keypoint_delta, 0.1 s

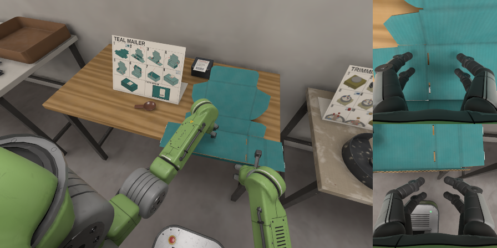R 241 665 257, 18 87 46, 97 -7 -24, 38, tips 18 -27 147, 18 26 147, -18 27 147, -18 -27 147. L 75 687 479, 6 93 36, 96 5 -28, 88, tips 18 51 147, 18 -53 147, -18 -52 147, -18 54 147. Base. Camera 1516, 0 80 60, 100 0 0

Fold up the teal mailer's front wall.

R569464552488517468498516463t500498500i500504500m500503500r500497500 L442482518462513487493503471t500494500i500511500m500512500r500489500 B500500500
